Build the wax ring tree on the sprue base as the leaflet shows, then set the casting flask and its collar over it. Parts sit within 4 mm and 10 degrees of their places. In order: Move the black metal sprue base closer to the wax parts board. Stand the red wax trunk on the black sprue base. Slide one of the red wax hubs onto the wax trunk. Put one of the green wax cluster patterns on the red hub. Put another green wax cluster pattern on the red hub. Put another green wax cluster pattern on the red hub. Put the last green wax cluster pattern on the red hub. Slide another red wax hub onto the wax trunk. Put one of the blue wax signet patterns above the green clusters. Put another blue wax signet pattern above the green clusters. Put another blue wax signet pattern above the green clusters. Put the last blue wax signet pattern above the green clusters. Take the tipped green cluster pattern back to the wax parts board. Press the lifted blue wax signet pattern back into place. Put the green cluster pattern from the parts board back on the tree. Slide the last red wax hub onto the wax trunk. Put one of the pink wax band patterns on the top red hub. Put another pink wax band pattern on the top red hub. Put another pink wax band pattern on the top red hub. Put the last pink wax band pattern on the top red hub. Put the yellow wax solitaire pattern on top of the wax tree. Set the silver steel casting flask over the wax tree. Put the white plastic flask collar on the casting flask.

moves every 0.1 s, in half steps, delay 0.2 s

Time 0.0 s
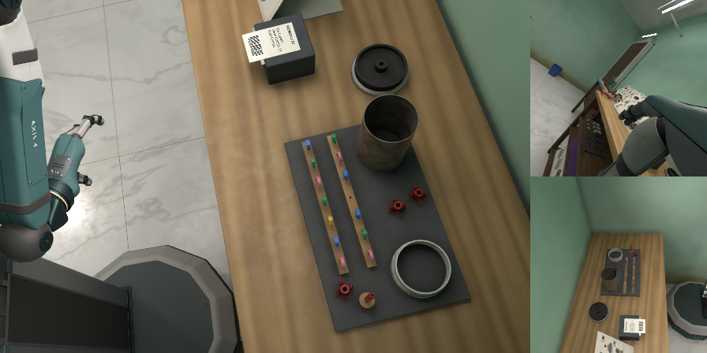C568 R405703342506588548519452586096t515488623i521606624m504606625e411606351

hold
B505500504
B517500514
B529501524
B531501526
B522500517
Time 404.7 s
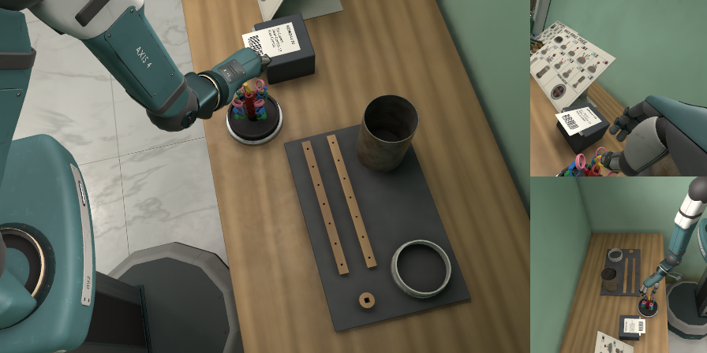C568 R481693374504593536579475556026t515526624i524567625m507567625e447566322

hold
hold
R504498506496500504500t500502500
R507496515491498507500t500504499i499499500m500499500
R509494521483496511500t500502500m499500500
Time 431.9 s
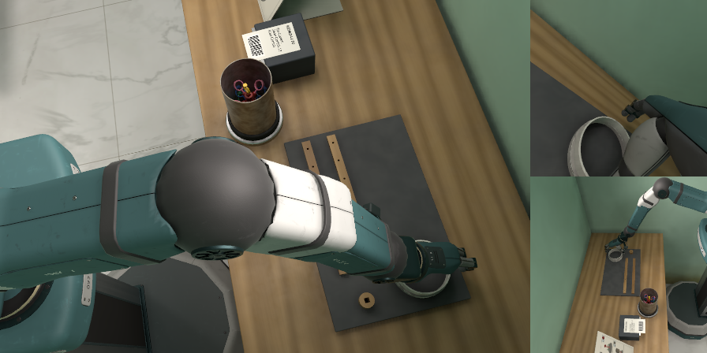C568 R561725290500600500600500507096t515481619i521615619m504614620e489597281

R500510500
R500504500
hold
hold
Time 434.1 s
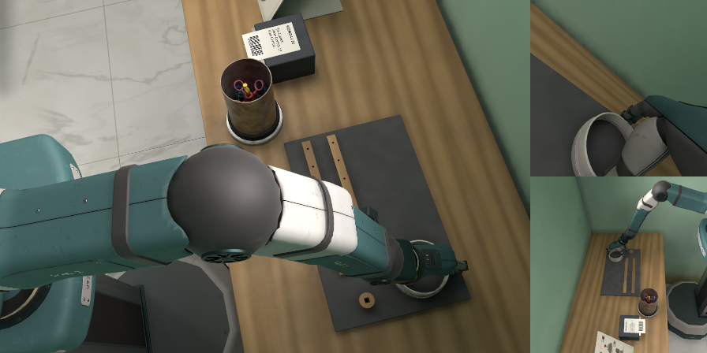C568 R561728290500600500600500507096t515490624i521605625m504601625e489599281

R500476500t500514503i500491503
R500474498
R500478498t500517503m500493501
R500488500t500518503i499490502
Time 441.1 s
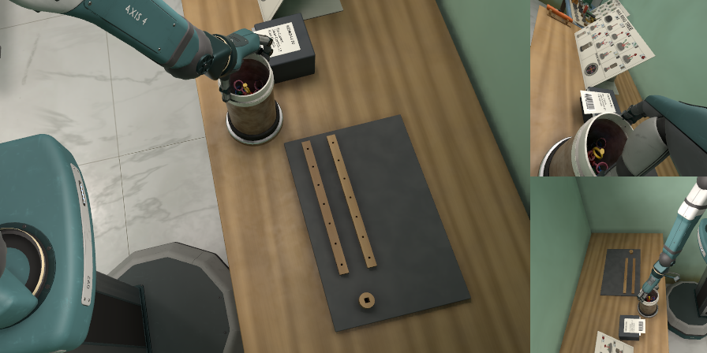C568 R481692374501600498559501581096t515490623i521603625m504600625e442560319

Rt500499500i500499500m500499500
Rt500498500i500502500m500502500
R500502498t500497499i500503499m500504500
Rt500495498i500510495m500512497
Rt500485492i500518489m500517493
Rt501487491i500515490m500515492
Rt499492494i500508495
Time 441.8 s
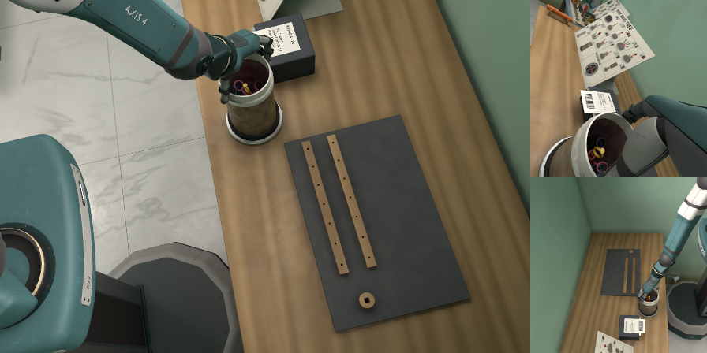C568 R481692374501600498559501581096t515484622i521608623m504608624e442560319

Rt500499498i500501500
hold
hold
Ri500499500
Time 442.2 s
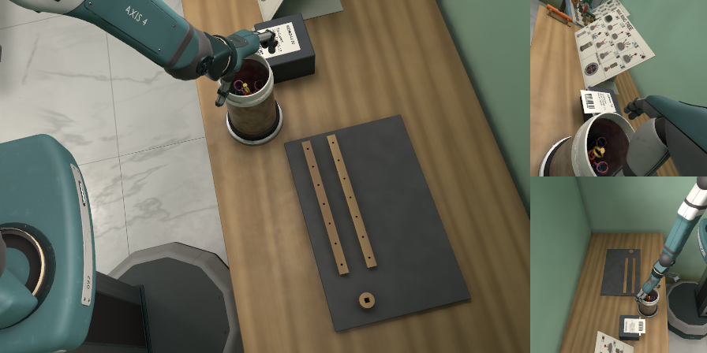C568 R481692374501600498559501581096t515474615i521620616m504620617e442560319

R500496500
R500490500
R500482500
R500472500
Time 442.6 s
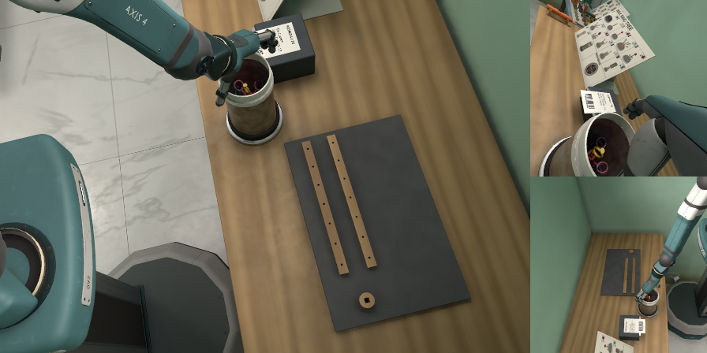C568 R481691374501600498559501581096t515474615i521619616m504620617e442560318

R496462496
R493450491
R484442479502502500500
R475436462502504502500
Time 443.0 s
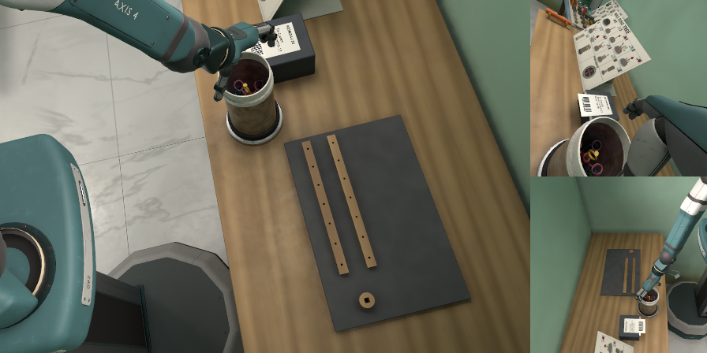C568 R480685374501600498559501581096t515474615i521619616m504620617e438554313

R469438454502506502500
R471444458
R476458468500502502500
R483472481
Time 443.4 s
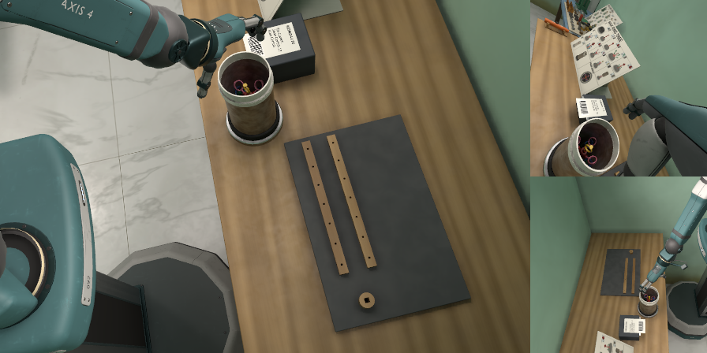C568 R475671366501600500561499579096t515474615i521619616m504620617e428546300

R493484489
hold
R500498500
hold
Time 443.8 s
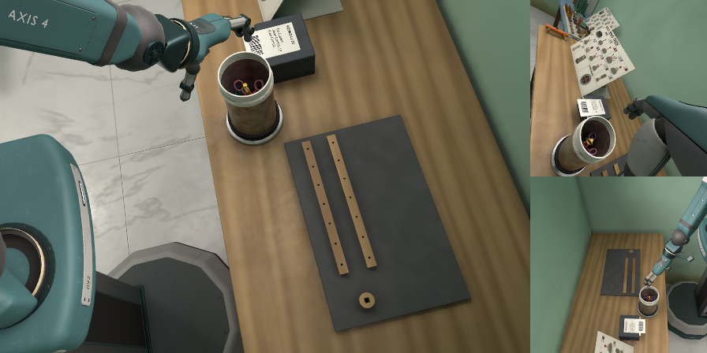C568 R472666362500600500562500579096t515474615i521619616m504620617e424543295

hold
hold
hold
hold
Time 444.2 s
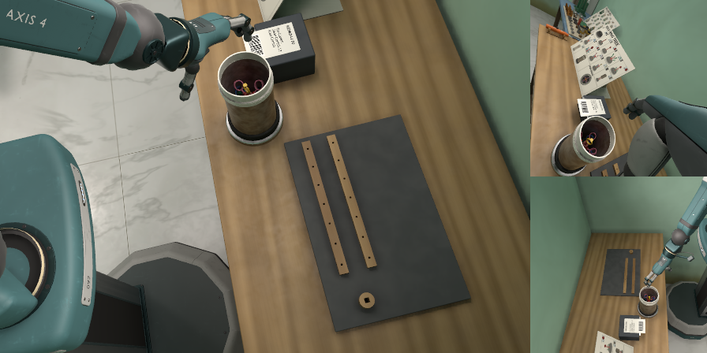C568 R472666362500600500562500579096t515474615i521619616m504620617e424543295

hold
hold
hold
hold
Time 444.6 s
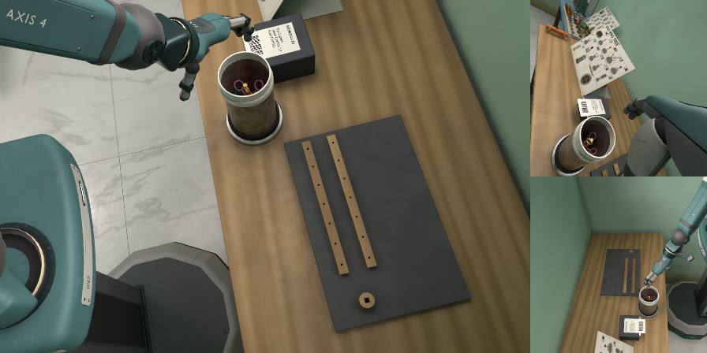C568 R472666362500600500562500579096t515474615i521619616m504620617e424543295

hold
hold
hold
hold
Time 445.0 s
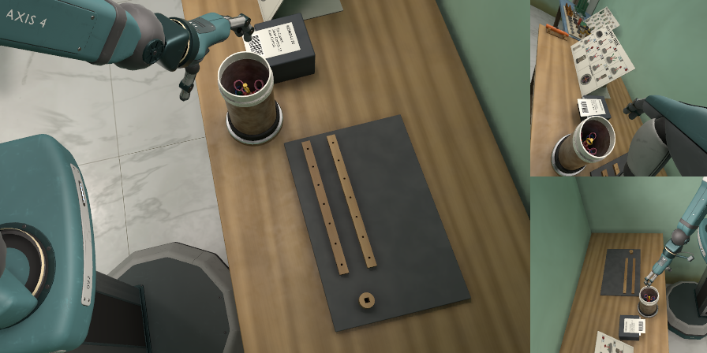C568 R472666362500600500562500579096t515474615i521619616m504620617e424543295

done
